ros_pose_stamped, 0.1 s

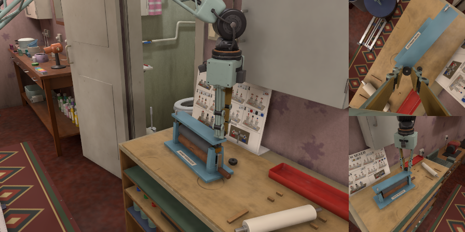R 802 -524 185, 0 0 -100, 92 40 0, 30. Base. Camera 151 -1112 591, 56 73 -38, 79 -61 0
pose: {position: {x: 0.8015, y: -0.5243, z: 0.1847}, orientation: {x: -0.550, y: -0.835, z: 0.001, w: 0.000}}
gripper: {position: 0.0296}
base: {forward: 0.0000, left: 0.0000, turn_left: 0.000}

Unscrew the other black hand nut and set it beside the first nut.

pose: {position: {x: 0.8019, y: -0.5236, z: 0.1856}, orientation: {x: -0.550, y: -0.835, z: 0.001, w: 0.000}}
gripper: {position: 0.0419}
